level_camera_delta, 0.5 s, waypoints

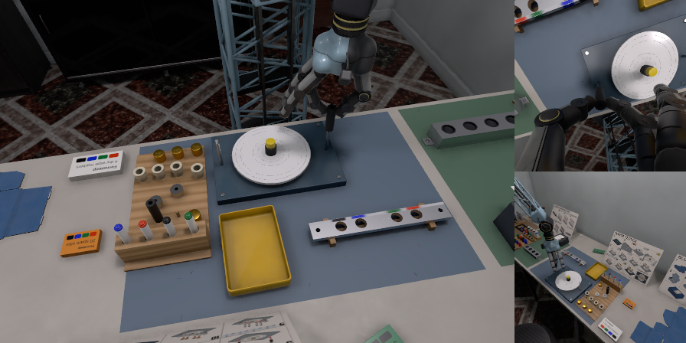R 137 472 569, -4 100 1, -98 -5 20, 14, tips 0 -20 175, 30 99 175, 0 18 178, -30 99 175. Base. Camera 620, -4 77 64, 100 6 0

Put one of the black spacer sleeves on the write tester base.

R500534500500500500486t500507498i500500500m500489496r500500500
